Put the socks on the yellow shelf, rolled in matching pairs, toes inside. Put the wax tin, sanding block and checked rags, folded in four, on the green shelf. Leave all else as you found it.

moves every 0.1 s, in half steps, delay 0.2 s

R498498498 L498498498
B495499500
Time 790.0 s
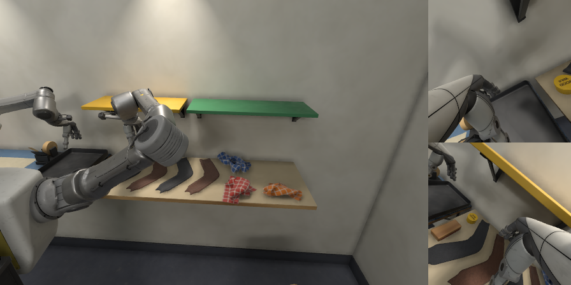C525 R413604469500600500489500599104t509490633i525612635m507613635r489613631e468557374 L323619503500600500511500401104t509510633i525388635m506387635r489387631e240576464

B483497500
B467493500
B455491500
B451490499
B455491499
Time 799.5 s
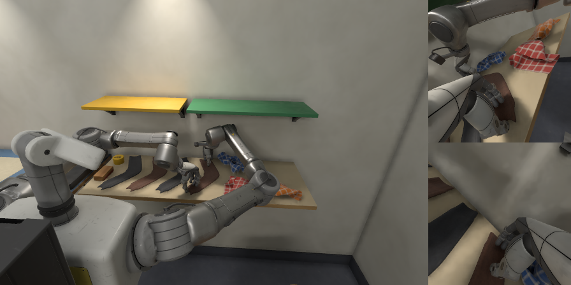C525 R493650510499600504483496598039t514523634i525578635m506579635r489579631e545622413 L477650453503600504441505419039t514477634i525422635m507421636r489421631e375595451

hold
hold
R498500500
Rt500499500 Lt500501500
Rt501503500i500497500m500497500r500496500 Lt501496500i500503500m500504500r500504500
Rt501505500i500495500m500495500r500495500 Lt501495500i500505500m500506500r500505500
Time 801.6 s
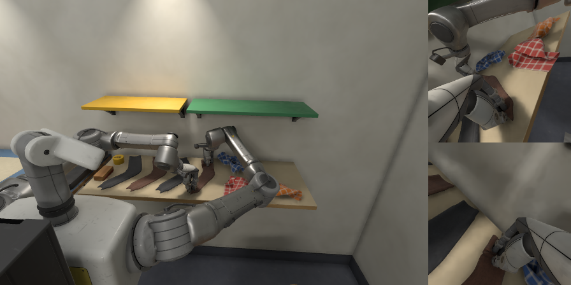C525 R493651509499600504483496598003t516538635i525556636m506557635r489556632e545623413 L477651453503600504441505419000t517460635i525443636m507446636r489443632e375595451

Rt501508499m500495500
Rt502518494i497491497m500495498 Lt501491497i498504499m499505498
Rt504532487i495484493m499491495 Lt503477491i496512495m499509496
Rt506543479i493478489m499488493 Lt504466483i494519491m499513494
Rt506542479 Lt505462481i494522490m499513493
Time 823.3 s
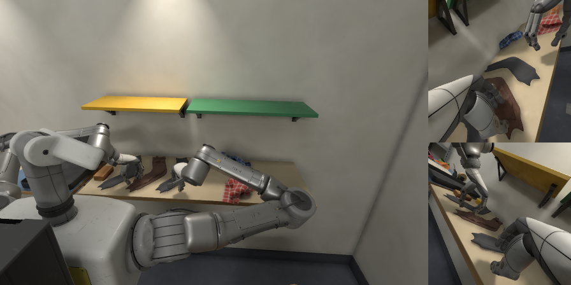C525 R464640443485594531459466584031t515527634i524574635m506575635r489575631e564617383 L411644459502600502438503421035t514475634i525424635m507424635r489423631e307597439

L493506492495498503500m500495500
L493506492493496505500
L493508492
L495510495495498503500
L496512497498498502500
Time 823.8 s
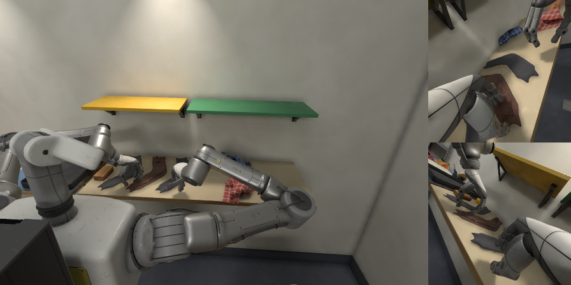C525 R464640443485594531459466584031t515527634i524574635m506575635r489575631e564617383 L409646458499600498440498420045t514480634i525419635m507418635r489418631e308597439

L498512498
L500512498
L498510498
L498506498
hold
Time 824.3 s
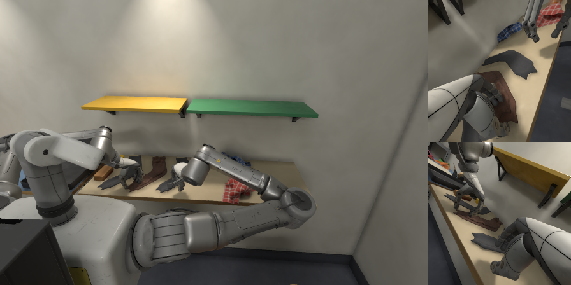C525 R464640443485594531459466584031t515527634i524574635m506575635r489575631e564617383 L409650458498600497441496419045t514480634i525419635m507418635r489418631e308598440

hold
L497498495
L495498493
L494498489500498500500
L495500487
L493498486500498500500
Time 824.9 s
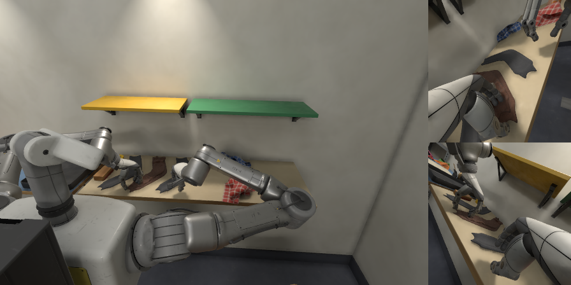C525 R464640443485594531459466584031t515527634i524574635m506575635r489575631e564617383 L409650457498600497441496419046t514480634i525418635m507418635r489418631e307598439

L491498486500498500500
L491498484500498500500
L491500484500498500500
L493500486500498500500
L495498487
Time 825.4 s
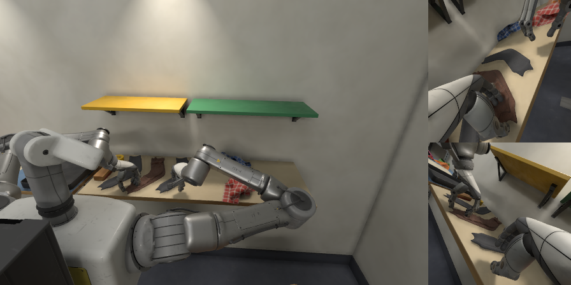C525 R464640443485594531459466584031t515527634i524574635m506575635r489575631e564617383 L407650453498600497443497418046t514480634i525418635m507418635r489418631e306598438

L494498489
L496498491
hold
hold
L498500498500498500500
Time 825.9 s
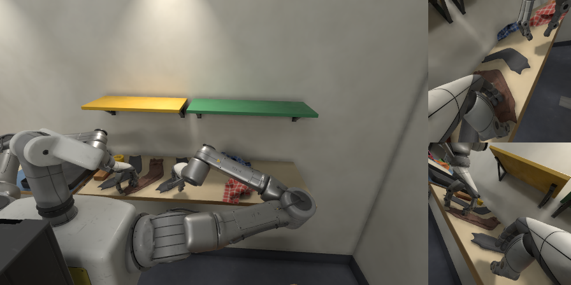C525 R464640443485594531459466584031t515527634i524574635m506575635r489575631e564617383 L406650451498600497444497418046t514480634i525418635m507418635r489418631e305597438

hold
L498498498500500500500
hold
hold
hold
R500498502 L500500502 B499500500
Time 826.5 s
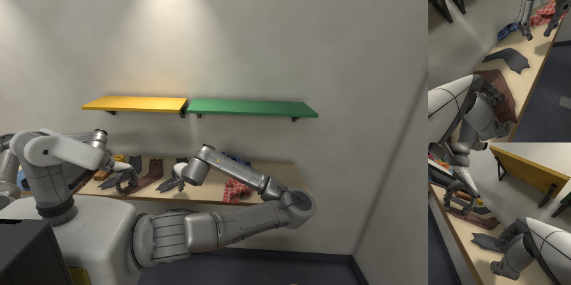C525 R464640443485594531459466584031t515527634i524574635m506575635r489575631e564617383 L406650451498600497444496417046t514480634i525418635m507418635r489418631e305597438

R500498508 L501500506 B496500500
R499498512 L499498512 B493500500
R499498514 L499498516 B490500500
R500498520 L500498520 B488500500
R501498525 L501498525 B487500500
R500498527 L500498529 B486500500
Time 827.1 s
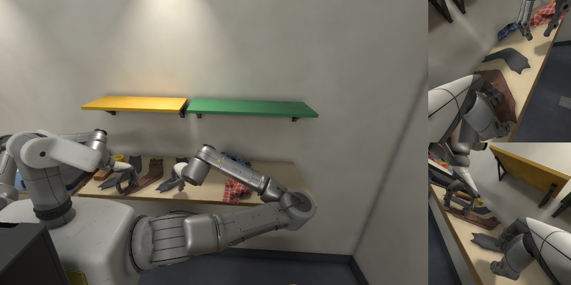C525 R464640443485594531459466585031t515527634i524574635m506575635r489575631e563618381 L406650451498600497444496417045t514480634i525419635m507418635r489418631e305598434

R500498529 L500500529 B485500500
R500498529 L500500529 B485500500
R500498527 L500498527 B486500500
R501498525 L501500525 B487500500
R500498520 L500500520 B488500500
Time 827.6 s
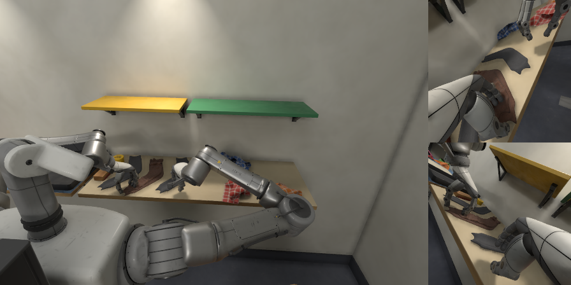C525 R464640443485594531459466584031t515527634i524574635m506575635r489575631e561620377 L406650451498600497444496417045t514480634i525419635m507418635r489418631e305599427

R501498516 L499498516 B491500501
R500498510e496516507 L500498510 B494500501
Re497512505 B496500500
R500500502 L500500502
hold
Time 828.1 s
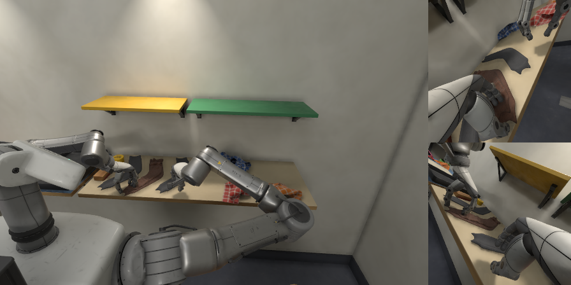C525 R463640443485594531459466584031t515527634i524574635m506575635r489575631e559623374 L406650451498600497444496417045t514480634i525419635m507418635r489418631e306600423

hold
hold
L497498493
L496498489500498500500
L493498486500496500500
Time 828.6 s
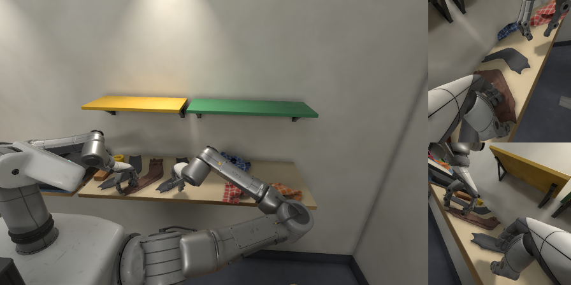C525 R464640443485594531459466584031t515527634i524574635m506575635r489575631e560622374 L406650451498600497444496417045t514480634i525419635m507418635r489418631e305600423

L493498484502496500500
L492498482502496498500
L492500482500496498500
L492500482500496500500
L494500482502496498500
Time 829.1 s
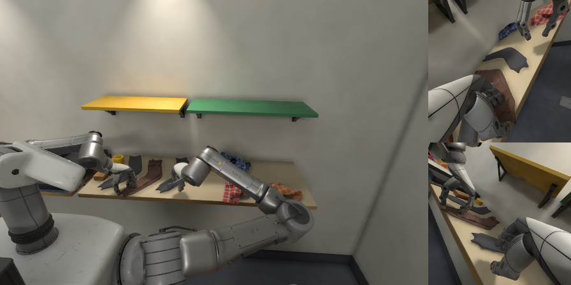C525 R464640443485594531459466584031t515527634i524574635m506575635r489575631e560622374 L404650447499600498447498415045t514480634i525419635m507418635r489418631e304599421

L493500484507498497500
L493502484509498494500
L493502486514498491500
L494504489517498489500
L496504491516498491500
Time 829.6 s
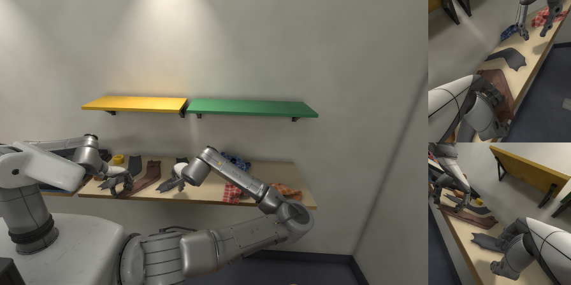C525 R464640443485594531459466584031t515527634i524574635m506575635r489575631e560622374 L403651443502600503449504414046t514480634i525419635m507418635r489418631e301599419

L497506495516500491500
L496506497516500491500
L497504495514500491500
L499504496514500491500
L499504496514500491500
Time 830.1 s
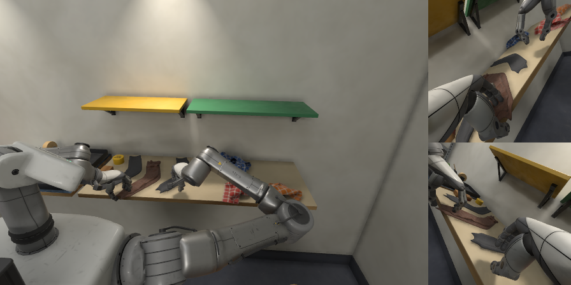C525 R464640443485594531459466584031t515527634i524574635m506575635r489575631e560622374 L402652443511598518451521415046t514480634i525419635m507418635r489418631e297603417

L498504498516500493500
L498504498514500493500
L499504496512500492500
L499502496509500494500
hold
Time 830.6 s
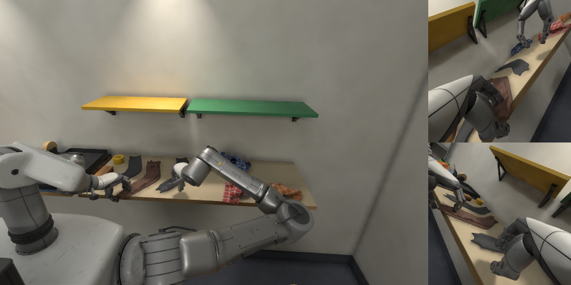C525 R464640443485594531459466584031t515527634i524574635m506575635r489575631e560622374 L403653443518593531453535419046t514480634i525419635m507418635r489418631e294608415

hold
hold
L497500495
L495500493502500500500
L494500489
L493498486
